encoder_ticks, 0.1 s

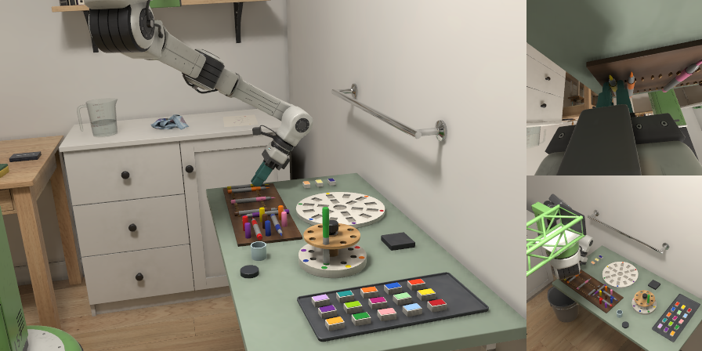R joints -64 70 115 46 -83 -94 14, 653 339 787, -60 2 -80, -3 -100 0, 12. Torso joints 488. Base. Camera 403 -1222 1334, 16 93 -32, 98 -19 -5
1324,2844,3356,2566,1107,977,2205,12,488,0,0,2048

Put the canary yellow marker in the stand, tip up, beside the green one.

1326,2843,3357,2564,1107,977,2205,0,488,0,0,2048
